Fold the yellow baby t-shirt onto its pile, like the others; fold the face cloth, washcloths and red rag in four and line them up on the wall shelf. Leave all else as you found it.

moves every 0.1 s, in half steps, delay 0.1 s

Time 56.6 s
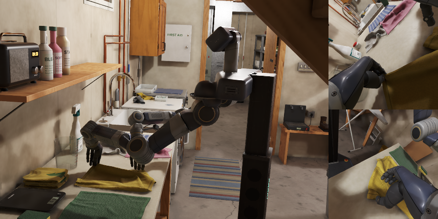C512 R475655671500600497518497402052t514513624i522580626m504580626r488579621l472580610e530609739 L421658671491600501492500400000t511448619i519444626m501444625r488450622l472448609e480612596

R506500500498494500500t500501501
R506502500498494498500i499500500m500499500
R504502498498496498500t501501501i499499500
R504502498498496500500t501501500
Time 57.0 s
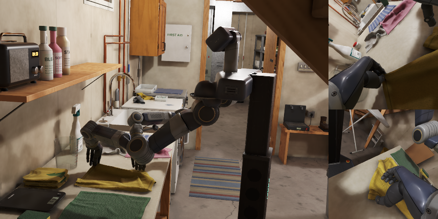C512 R476656671501600496523496403052t514513624i521580626m504580626r487580621l473582609e530610739 L421658671491600501492500400000t511448619i519444626m501444625r488450622l472448609e480612596

R506504500498496500500
R506506500498496500500
R506510500500496500500
R504512500
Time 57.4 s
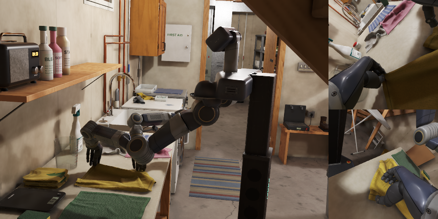C512 R477657670502600494526494404050t515514624i521579626m504579626r487580621l473582609e530610738 L421658671491600501492500400000t511448619i519444626m501444625r488450622l472448609e480612596

R504514500500498500500
R504514500
R502512500
R502510500
